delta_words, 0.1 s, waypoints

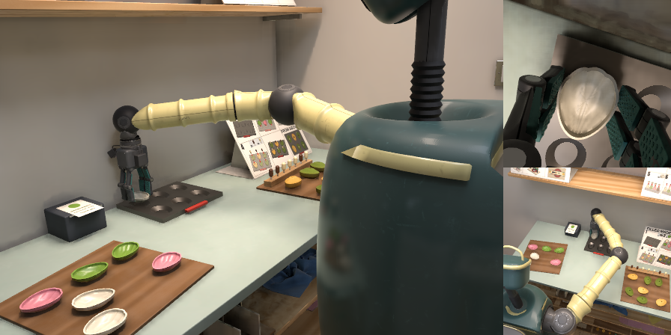R -383 463 1308, 0 100 0, 61 0 80, 57. Base. Camera 514, -1 29 96, 100 5 0

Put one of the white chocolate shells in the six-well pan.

R down 15 tipaway 0 close 3 B501500500
